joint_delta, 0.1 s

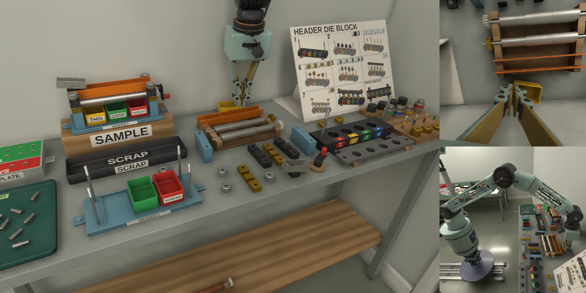R joints 13 61 64 0 49 -1, 1037 -238 38, 10 -2 -99, 21 98 0, 1. Torso joints 147. Base. Camera 235 219 472, 75 -36 -56, -42 -91 3

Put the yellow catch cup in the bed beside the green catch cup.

R500495500500504500499 B500500500
